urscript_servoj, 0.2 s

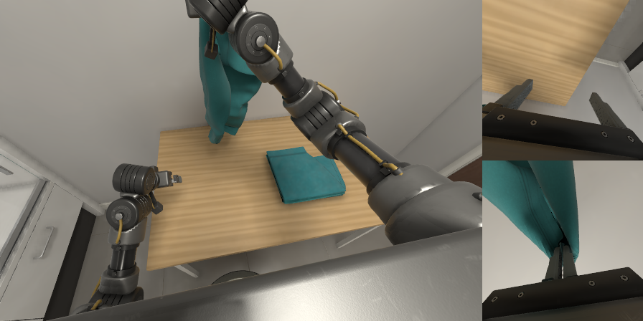R joints 71 3 -42 99 -3 -94 45, 706 -44 621, 96 1 -26, 0 100 0, 4. L joints 9 4 -14 120 -2 -101 17, 507 202 175, 47 0 -88, 0 100 0, 110. Torso joints 875. Base. Head -10 53. Camera 121 -10 762, 59 -11 -80, -18 -98 0
servoj([1.2360, 0.0509, -0.7288, 1.7202, -0.0449, -1.6320, 0.7810]) # right
rq_move(245) # right
servoj([0.1608, 0.0768, -0.2457, 2.1017, -0.0368, -1.7641, 0.2943]) # left
rq_move(0) # left
set_torso([0.875])
set_base([0.000, 0.000, 0.0000])
set_head([-0.1829, 0.9298])

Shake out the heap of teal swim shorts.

servoj([1.2532, 0.0427, -0.7207, 1.7166, -0.0470, -1.6403, 0.7709]) # right
rq_move(255) # right
servoj([0.1549, 0.0748, -0.2388, 2.1081, -0.0343, -1.7633, 0.2854]) # left
set_base([0.000, 0.000, -0.0001])
